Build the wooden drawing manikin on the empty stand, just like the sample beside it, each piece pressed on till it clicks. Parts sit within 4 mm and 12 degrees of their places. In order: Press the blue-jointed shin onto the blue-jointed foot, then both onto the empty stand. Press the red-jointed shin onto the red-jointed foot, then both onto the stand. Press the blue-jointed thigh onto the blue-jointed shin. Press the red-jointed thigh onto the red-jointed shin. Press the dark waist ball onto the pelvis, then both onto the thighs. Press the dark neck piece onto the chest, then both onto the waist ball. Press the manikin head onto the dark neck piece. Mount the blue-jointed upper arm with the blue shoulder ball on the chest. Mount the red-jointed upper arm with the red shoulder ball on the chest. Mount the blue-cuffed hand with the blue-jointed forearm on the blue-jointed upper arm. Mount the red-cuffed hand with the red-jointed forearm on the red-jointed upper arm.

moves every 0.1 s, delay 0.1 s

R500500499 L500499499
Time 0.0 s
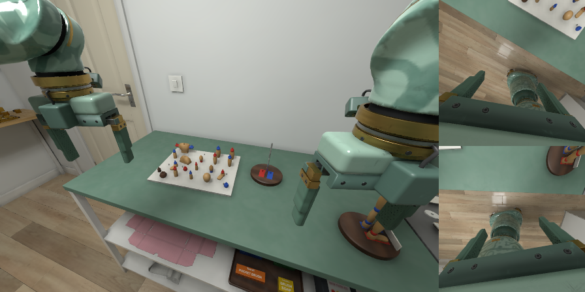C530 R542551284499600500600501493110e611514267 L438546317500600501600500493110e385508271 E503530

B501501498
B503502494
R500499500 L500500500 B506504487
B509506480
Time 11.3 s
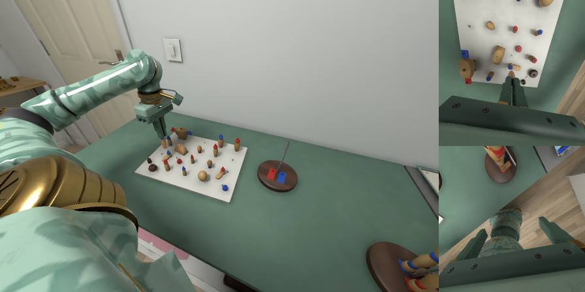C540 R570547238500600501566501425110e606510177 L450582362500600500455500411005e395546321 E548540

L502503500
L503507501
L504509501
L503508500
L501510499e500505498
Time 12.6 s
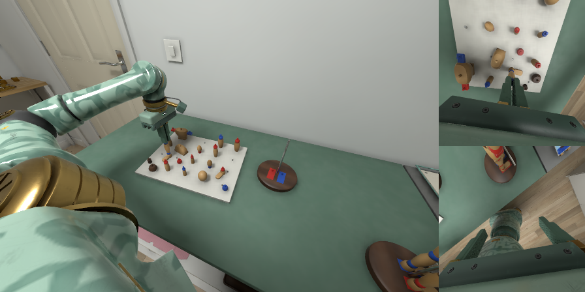C540 R570547238500600501566501425110e606511178 L452588363500600501455500411005e395548321 E548540

L505454497
L519463492
L534475488
L548488482
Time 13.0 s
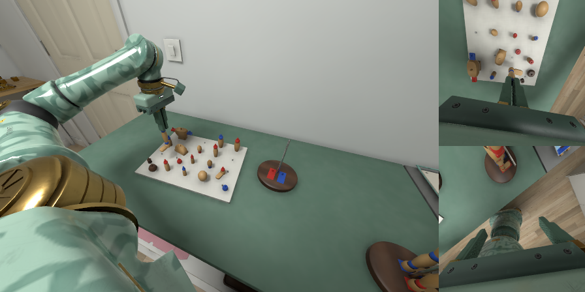C540 R570547238500600501566501425110e606510177 L453574362500600500456500410005e398543325 E548540

L556497479
L559502477
L560503477
L559503477
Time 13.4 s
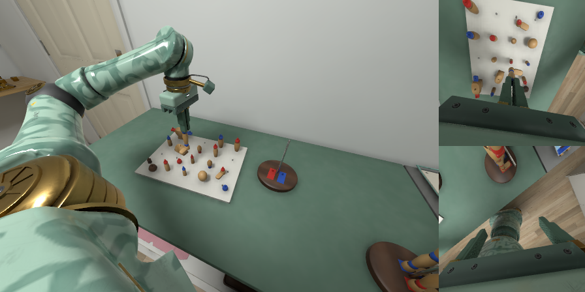C540 R570547238500600501566501425110e606510177 L476570352499600500455500410005e411538335 E548540

L560503476e549487524
L559502477
L560502477
L560503477
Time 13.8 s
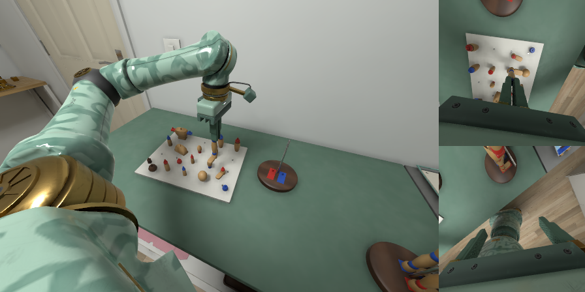C540 R570547238500600501566501425110e606510177 L497571344499600500455500411005e431533345 E548540

L559503477
L560502477
L560502477500499499500
L559503478
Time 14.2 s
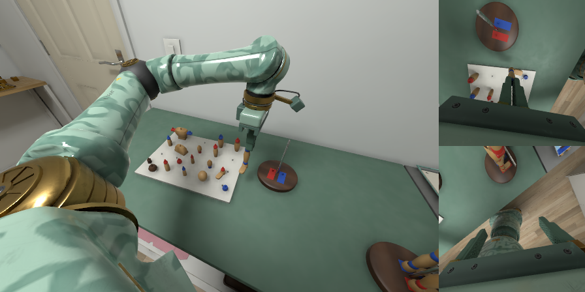C540 R570547238500600501566500425110e606510177 L525572333499600500455500411005e456530348 E548540

L559503481
L551502496e548505489
L541502511e536510490
L528506522
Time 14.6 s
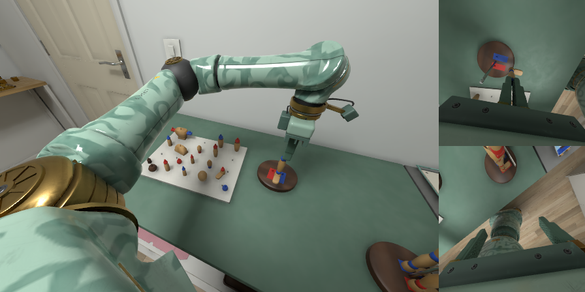C540 R569547238500600501566501425110e606510177 L548573326499600499456499410005e479529344 E548540

L517509524
L508511516
L503510507
L501508501
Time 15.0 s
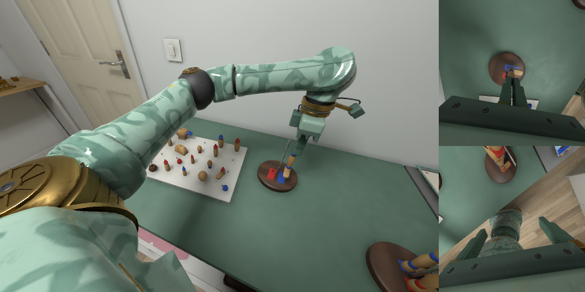C540 R570547238500600501566501425110e606510177 L557576333500600499456499410005e487534342 E548540

L501505500
L500503500
L500502500
hold
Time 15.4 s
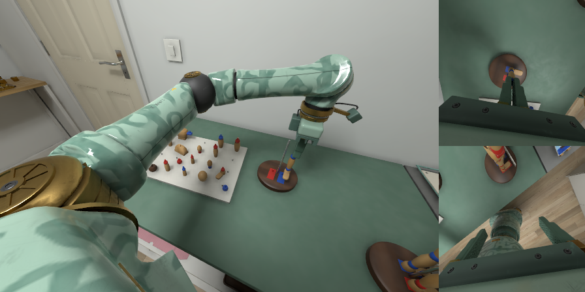C540 R570547238500600501566501425110e606510177 L558579334500600500456500410005e487536342 E548540

hold
hold
L497501503500501500500
L494503507
L494504506500501500500
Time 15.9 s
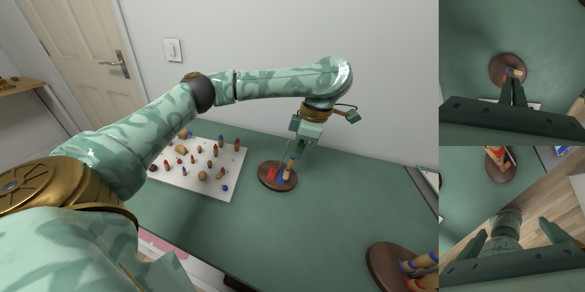C540 R570547238500600501566501425110e606510177 L557580334500600500456500410005e486536342 E548540

L497504503
L499505500
L501507500
L500509500
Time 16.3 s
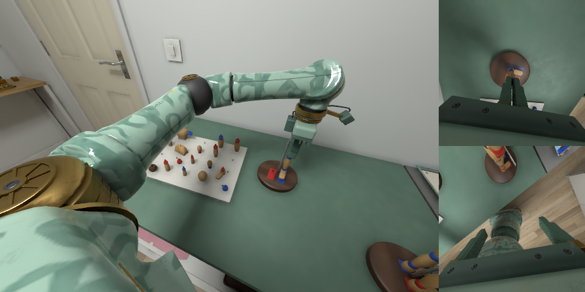C540 R570547238500600501566501425110e606510177 L556582336500600500455500411005e485538343 E548540

L500510500
L499510499
L499512500
L499513500
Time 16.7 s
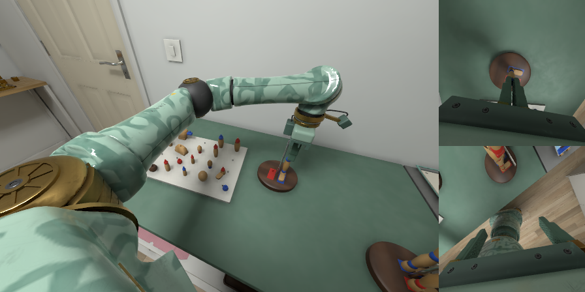C540 R570547238500600501566501425110e606510177 L556585336500600500455500411005e485539343 E548540

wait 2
L499513501
L499514501
hold
L499513501
L499506501
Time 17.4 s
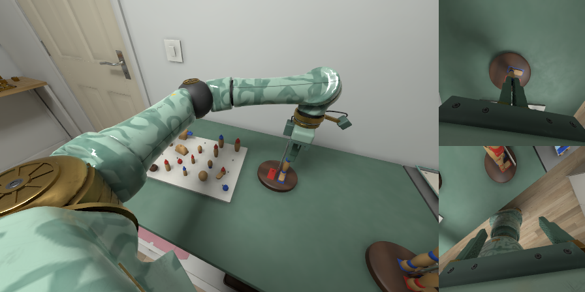C540 R570547238500600501566501425110e607511178 L557585336501600500455501411005e486540344 E548540

L499498501
L499497501
hold
L499497500
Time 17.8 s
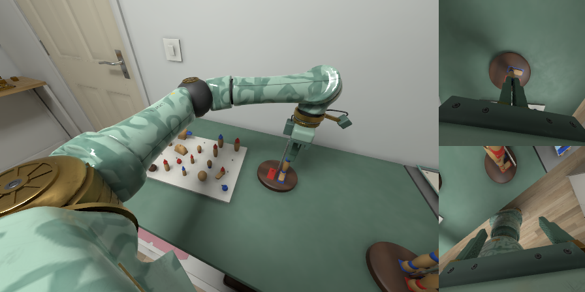C540 R570547237500600501566501425110e606510177 L556585336500600499455499411005e485539343 E548540

hold
L500497500501500500510
L500497500501500500508
L499498499
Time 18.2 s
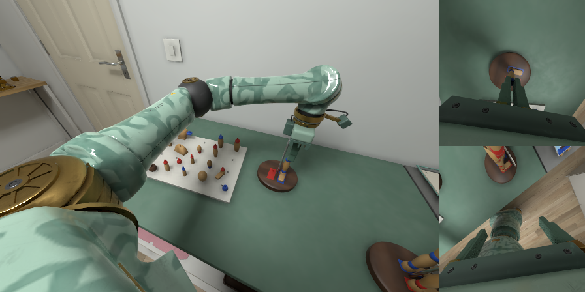C540 R570547238500600501566501425110e606510177 L556584336500600500455500411015e485539343 E548540

L499494500
L499486500
L500471500
L499459500
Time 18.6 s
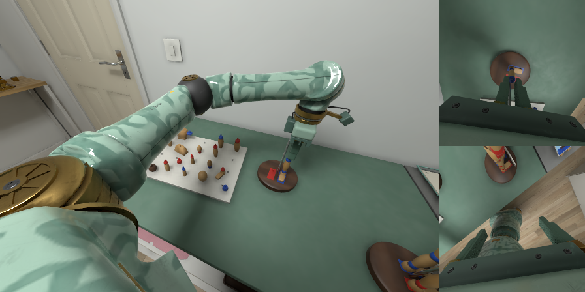C540 R570547238500600501566501425110e606510177 L556581336500600500455500411013e485537343 E548540

L495454502
L488461505
L473480511
L459500517
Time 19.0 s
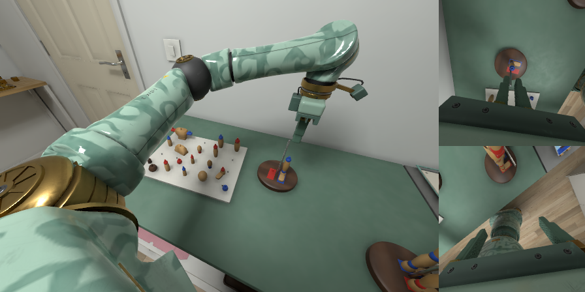C540 R570547238500600501566501425110e606510177 L555567337500600500455501411013e484526342 E548540

L450515522
L446520523499501500500
L445521523
L444522523
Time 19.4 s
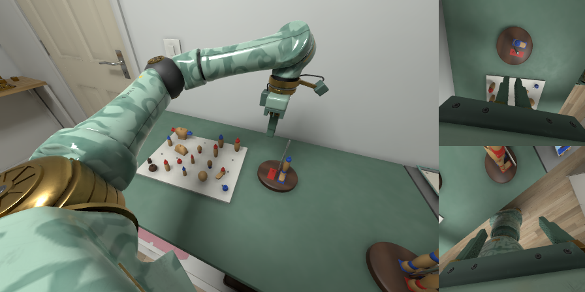C540 R570547238500600501566501425110e606510177 L538567344501600500455501411013e465530348 E548540

L445522523
L445522523
L447521522
L451520520
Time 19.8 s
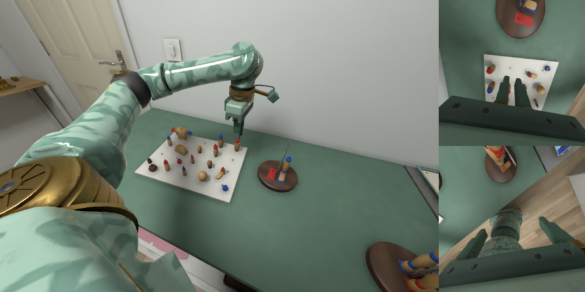C540 R570547238500600501566501425110e606510177 L513577355501600500454500411013e442537348 E548540

L462518515
L476516510
L489512504
L498508501
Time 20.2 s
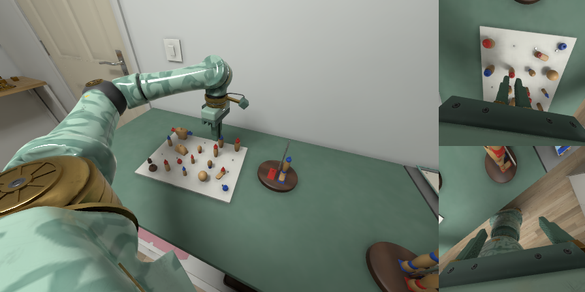C540 R570547238500600501566501425110e606510177 L497585362500600500454500411013e428541345 E548540

L501504499
L501502499
hold
hold
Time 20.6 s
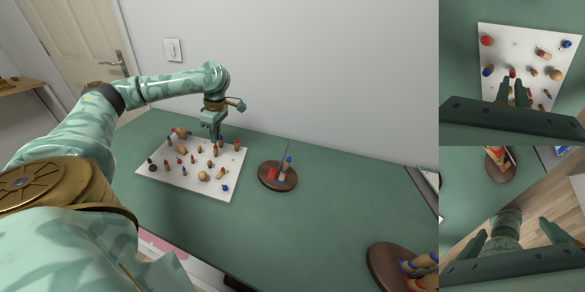C540 R570547238500600501566501425110e606510177 L497588363500600500454500411013e428541344 E548540

hold
L499504499
L498509498
L498511498
L499510499
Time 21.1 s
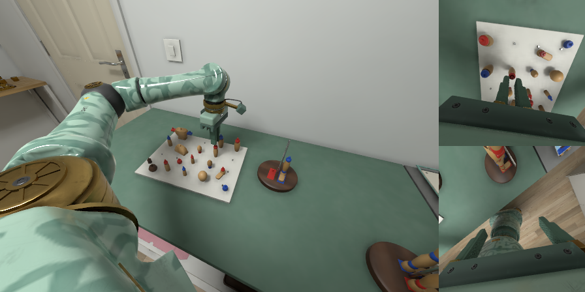C540 R570547238500600501566501425110e606510177 L497590362500600500454500411013e427542344 E548540

L500508500
L500505500
hold
L499501499
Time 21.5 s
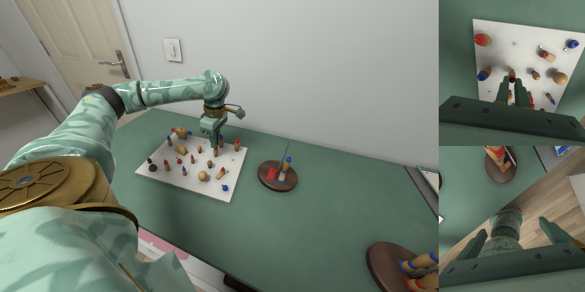C540 R570547238500600501566501425110e606510177 L497593362500600500454500411013e427543344 E548540

L499500500500500500494
L500500500500500500493
hold
hold
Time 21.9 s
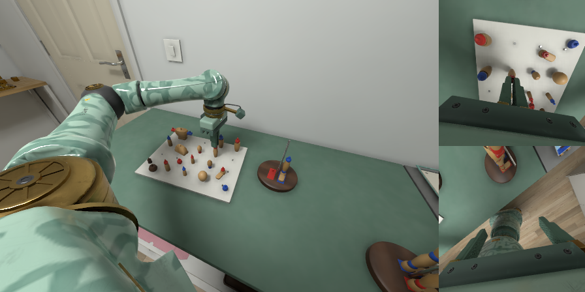C540 R570547238500600501566501425110e606510177 L497593362500600500454500411005e427543344 E548540

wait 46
L499500499
L499493499
L500485498
L504476488500503500500
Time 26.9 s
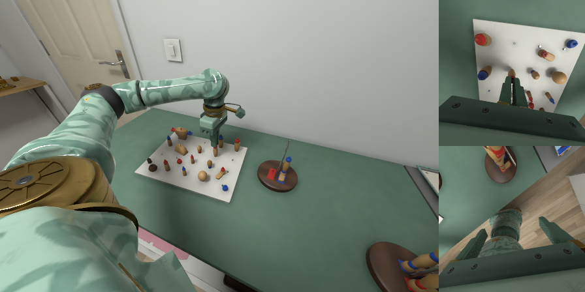C540 R570547238500600501566501425110e606510177 L496591362500600500454500411005e427542344 E548540

L507473475500507500500
L510472463500509500500
L511476458500509500500
L510484461500508500500
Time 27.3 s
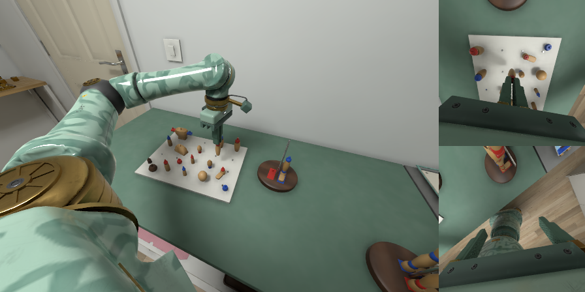C540 R570547238500600501566501425110e606510177 L499581351500600500446500416005e428540344 E548540

L508494471499507500500
L504503484
L502508494
L501508498
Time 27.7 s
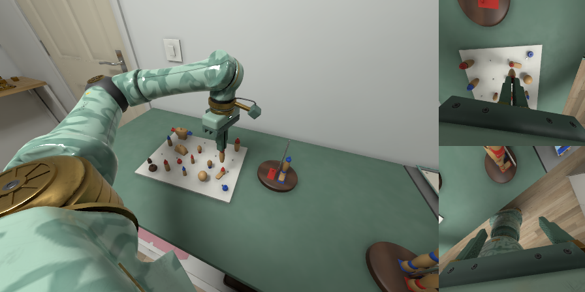C540 R570547238500600501566501425110e606510177 L502579341500600500440500420005e431538346 E548540

L501506499
L501503499
hold
L500500499
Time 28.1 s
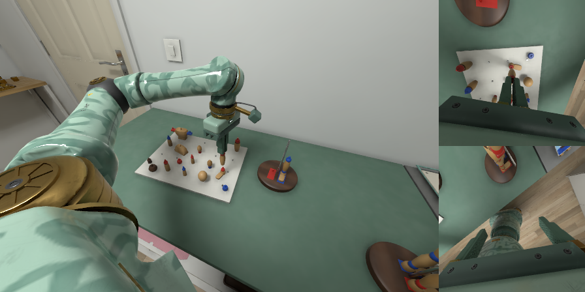C540 R570547238500600501566501425110e606510177 L503582341500600500440500420005e431539346 E548540

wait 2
L500504500
L500508501
L500509500
L501508500
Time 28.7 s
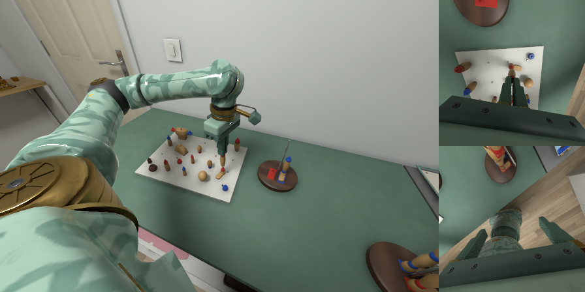C540 R570547238500600501566501425110e606510177 L503583341500600499440500420005e432540346 E548540

L501510499
L500512500
L499512500501500500490
L498514500
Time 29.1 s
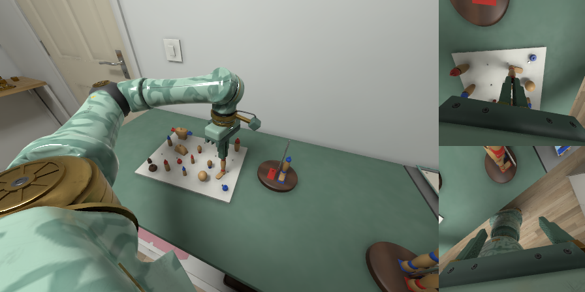C540 R570547238500600501566501425110e606510177 L503587341500600499440500420005e432541346 E548540

L499514500
L499511500
L499499500
L501486500
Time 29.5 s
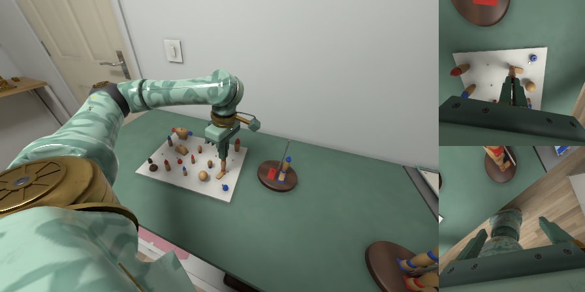C540 R570548238500600501566501425110e606511178 L503588341501600501440502420005e432542346 E548540

L515478500499498501500
L532477500500496500500
L550482501500494500500
L562486503500494500500
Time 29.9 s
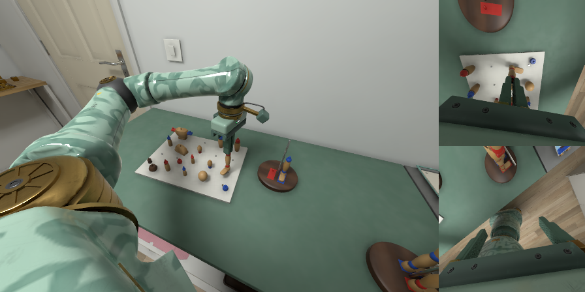C540 R570547238500600501566501425110e606510177 L509581341500600500442500419005e439539348 E548540

L566488502500494500500
L563489501501494499500
L551495501501494499500
L538501501501495499500
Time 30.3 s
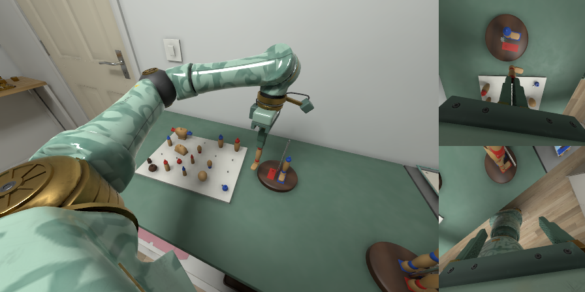C540 R570547238500600501566501425110e606510177 L532576341499600499448498414005e465535348 E548540

L521507500
L508509500
L501508500
L500506499
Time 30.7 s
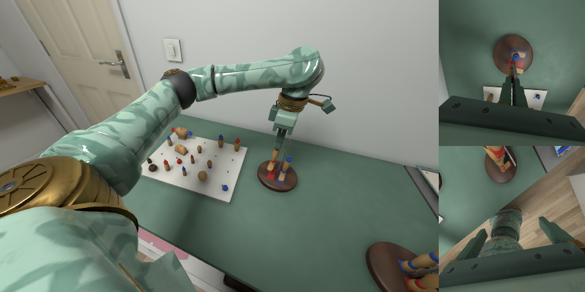C540 R570547238500600501566501425110e606510177 L546578341500600500453500412005e475535346 E548540

L500504499
L500502499
hold
hold
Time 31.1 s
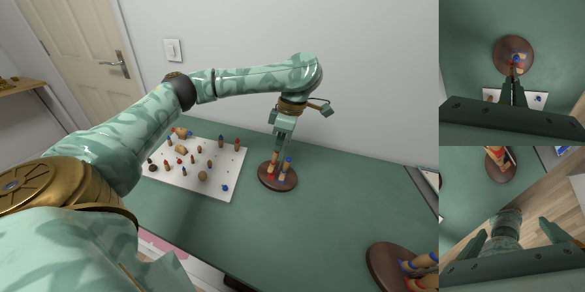C540 R570547238500600501566501425110e606510177 L546580341500600500453500412005e475537346 E548540

L502503499
L505507498
L505509498
L503509499
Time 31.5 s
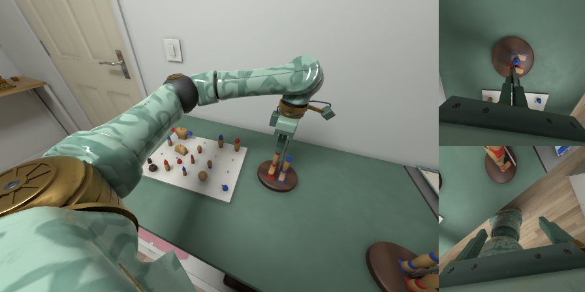C540 R570547238500600501566501425110e606510177 L547581341500600500453500412005e476538346 E548540

L501510499
L499511499
L499512499
L499514500
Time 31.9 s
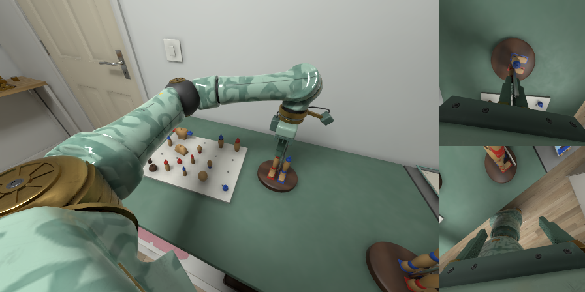C540 R570547238500600501566501425110e606510177 L548585341500600500453500412005e477540346 E548540

L499514500
L500513500
L500506500
L500499501
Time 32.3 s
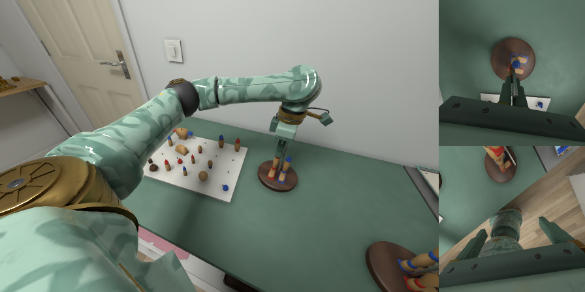C540 R570547238500600501566501425110e607511178 L548585341501600500453501412005e477541347 E548540

L500497500
hold
hold
L500497500
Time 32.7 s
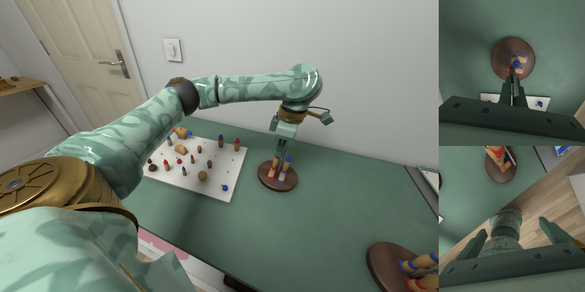C540 R570547238500600501566501425110e606510177 L547585340500600500453500412005e477540346 E548540

L500497500500500500510
L500497500500500500508
hold
hold
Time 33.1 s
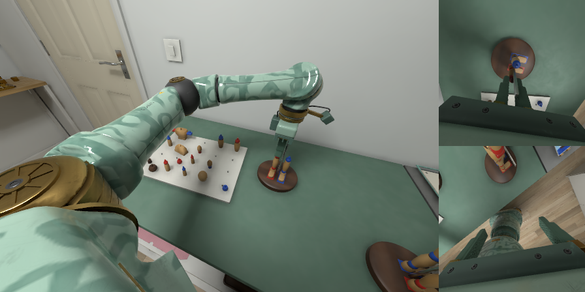C540 R570547238500600501566501425110e606510177 L548584341500600500453500412013e477539346 E548540

L499499500
L499494499
L498489501
L490488507
L479490516
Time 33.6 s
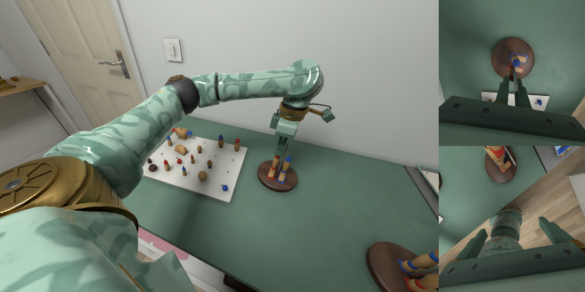C540 R570547238500600501566501425110e606510177 L547583341500600500453500412013e477538346 E548540

L466496526
L458501532500499500500
L453504536
L452504537
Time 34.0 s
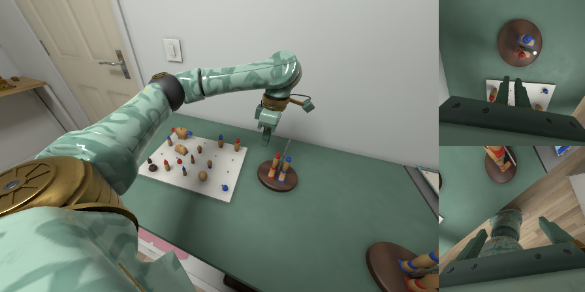C540 R570547238500600501566501425110e606510177 L535580350500600500453500412013e465538349 E548540

L452504536500500500500
L453504536
L455504535
L459505531
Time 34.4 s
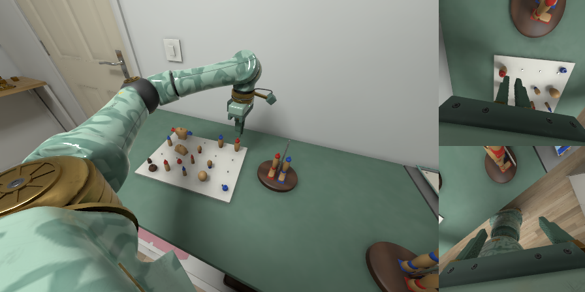C540 R570547238500600501566501425110e606510177 L516582366500600500454500411013e447540349 E548540

L468508524
L479509516
L490508508
L497506502
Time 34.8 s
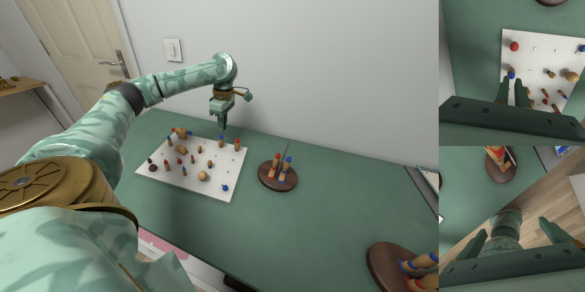C540 R570547238500600501566501425110e606510177 L503585377500600500454500411013e438542347 E548540

L501504499
L501502499
hold
hold
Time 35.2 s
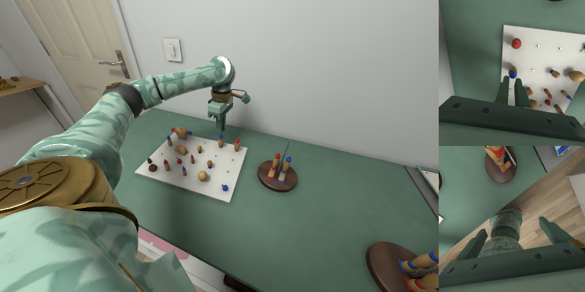C540 R570547238500600501566501425110e606510177 L502587377500600500454500411013e438543347 E548540

hold
L502502497
L504504495
L503505495
L501506497
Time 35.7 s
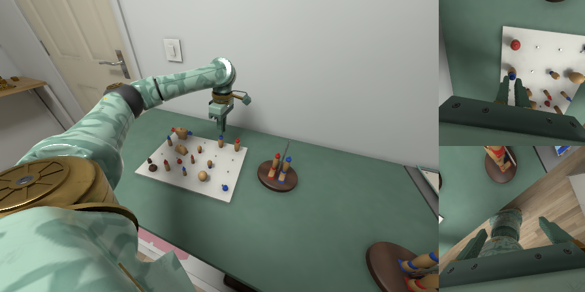C540 R570547238500600501566501425110e606510177 L503588376500600500454500411013e438543347 E548540

L500508499
L500509500
L500507500
L499505500500499500487
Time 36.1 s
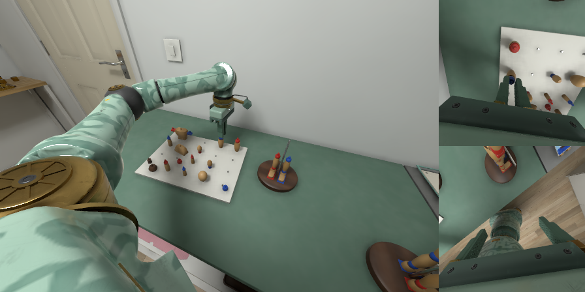C540 R570547238500600501566501425110e606510177 L504592376500600500454500411013e438545347 E548540

hold
L499503499500500500500
hold
L499502499
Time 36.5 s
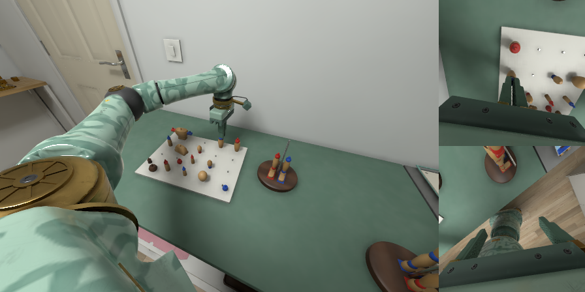C540 R570547238500600501566501425110e606510177 L504592376500600500454500411005e438545347 E548540

L499495499
L500485499
L503467498
L509456493
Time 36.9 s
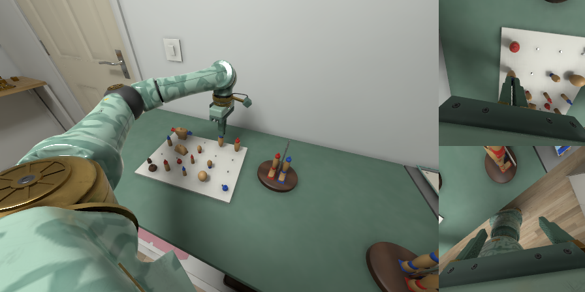C540 R570547238500600501566501425110e606510177 L504588376500600500454500411005e438544347 E548540

L522456483
L535461474
L543467468
L546470466
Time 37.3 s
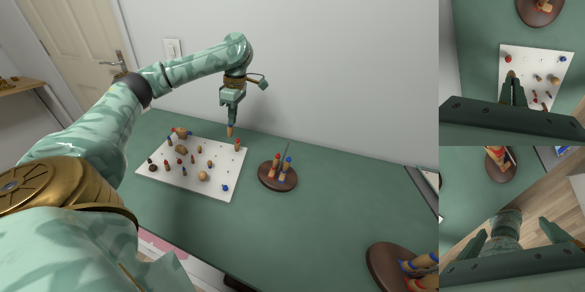C540 R570547238500600501566501425110e606510177 L514571368500600500454500411005e446537348 E548540

L547472464
L546472465
L547472465
L547472464
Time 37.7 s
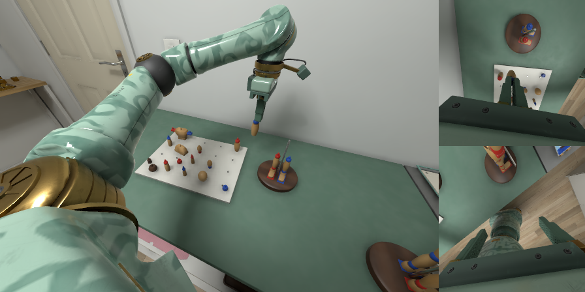C540 R570547238500600501566501425110e606510177 L533559353500600500454500411005e463527348 E548540

L545474465
L542478468
L533495475
L523515482
